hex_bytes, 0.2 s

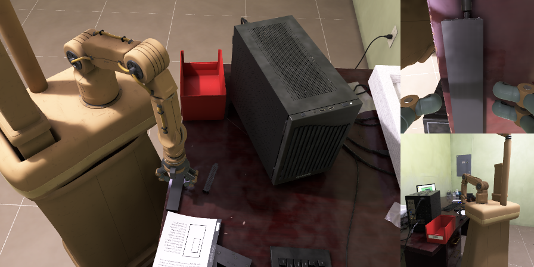R -76 934 571, 0 100 0, 99 0 -14, 43, tips 0 -29 108, 10 28 109, -10 28 109. Camera 958, -1 78 63, 100 1 0

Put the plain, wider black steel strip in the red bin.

8018018CC800800800986800800800800800800800800800
